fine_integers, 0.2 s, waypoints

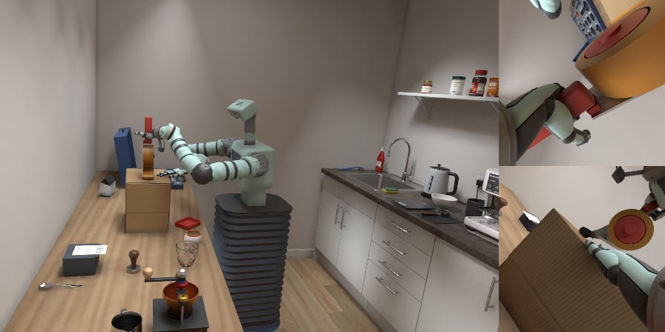R 431 -3 204, 43 12 -89, 86 24 45, 24, tips 46 87 62, 22 120 81, 4 129 85. L 603 -12 453, 96 -24 -14, 25 97 3, 0, tips -1 -16 102, 16 -27 68, 4 -27 67. Base. Camera 634 1809 733, -31 -92 -21, -95 30 9
43065,-333,20444,17043,22394,5311,2435,4647,8738,6217,2246,11998,8095,364,12869,8520,60291,-1163,45287,2362,16946,-1578,0,-80,-1601,10201,1555,-2735,6819,419,-2747,6713,0,0,0

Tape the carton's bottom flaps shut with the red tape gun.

43059,-369,19947,17182,22581,5006,960,4645,8736,6221,2163,11312,8798,364,12069,9420,60190,-2561,44728,1059,16673,-3038,52,220,-1901,10201,1625,-2778,6289,439,-2740,5944,0,-3,1
